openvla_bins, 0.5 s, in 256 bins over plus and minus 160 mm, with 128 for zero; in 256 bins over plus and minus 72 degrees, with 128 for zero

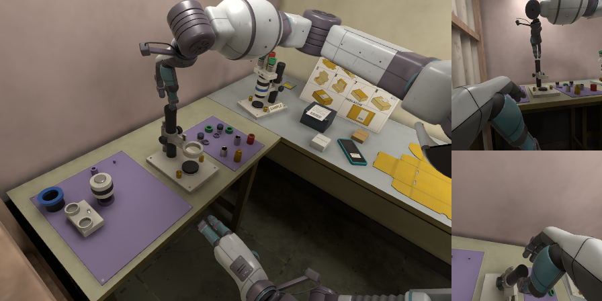R -165 -154 743, -12 75 65, -41 -63 66, 48, tips 21 24 153, 34 92 154, 9 92 154. L 9 235 660, -15 10 98, 71 70 4, 119, tips 21 14 152, 30 -130 154, 6 -130 154. Base. Camera 636, 13 -75 -65

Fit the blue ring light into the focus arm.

108 133 109 130 119 120 155 128 117 128 128 140 128 128 139 128 128 128 128 128 128 128 255 128 128 128 128 128 128 128 128 128 128 128 128
